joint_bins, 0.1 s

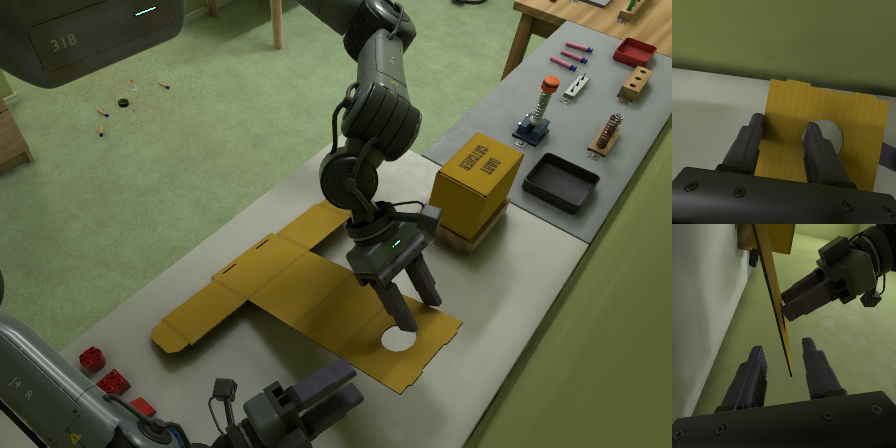R joints 53 25 -60 44 -33 59 103, 661 -87 119, 23 97 9, -34 0 94, 40. L joints 66 18 -66 82 -66 -59 -53, 664 52 137, 67 1 -74, 1 -100 0, 45. Torso joints 547. Base. Camera 821 -314 742, -43 50 -76, 73 68 4

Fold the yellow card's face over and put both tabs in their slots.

129 123 128 125 129 125 128 109 128 128 128 128 128 128 128 108 128 128 128 128
